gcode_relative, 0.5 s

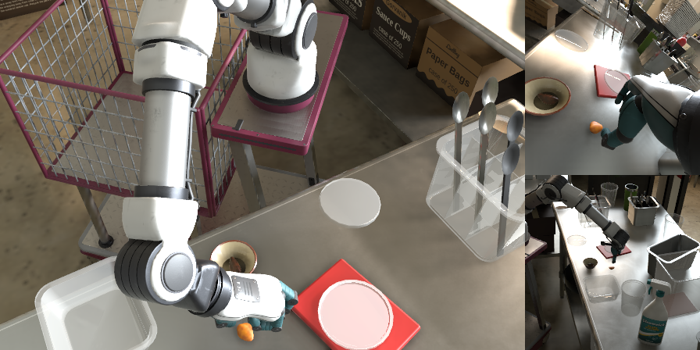R 386 -687 58, 1 1 -100, 89 45 1, 35, tips 16 10 118, 16 76 108, 6 43 75, -10 40 66. Camera 490 -1005 775, -18 62 -76, 96 28 0

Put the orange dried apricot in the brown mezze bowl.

G91 G1 X-10.7 Y-5.1 Z-41.9 A0.0 B0.4 C2.8 S26.9
M100 (thumb) 0.5 2.1 -1.9
M100 (index) 0.8 -4.0 -0.3
M100 (middle) 0.0 0.0 -0.9
M100 (ring) 1.1 -0.2 -0.6
